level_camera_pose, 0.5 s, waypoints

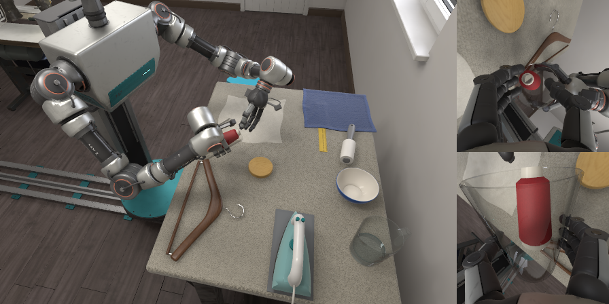R -62 820 753, 16 88 44, 40 35 -85, 92, tips 0 -59 145, 23 50 146, 0 52 146, -23 51 146. L 44 770 783, -45 71 -55, -30 -69 -66, 44, tips 0 29 145, 23 -22 145, 0 -32 147, -23 -27 146. Camera 944, -2 76 64, 100 3 0
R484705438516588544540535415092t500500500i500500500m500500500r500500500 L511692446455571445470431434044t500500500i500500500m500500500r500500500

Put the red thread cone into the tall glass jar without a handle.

R485705438520587545541535416078t500528500i500484499m500482499r500483499 L519689447460577450459436435076t500520500i500475502m500483500r500480501
